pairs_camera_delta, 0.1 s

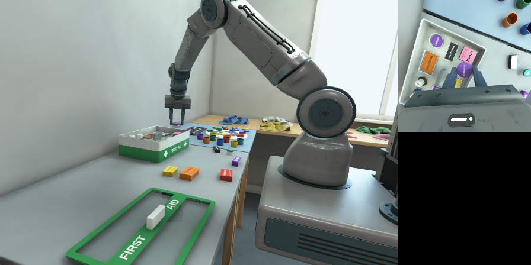R -101 -46 1013, -8 90 42, 99 3 14, 37. Base. Camera 1097, 6 -98 -20

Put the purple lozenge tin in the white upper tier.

position x=-50 y=-9 z=+39 rotation rx=+1.0 ry=-10.3 rz=-1.8 grip=-2 | base forward=+0 left=+0 turn_left=+0.0
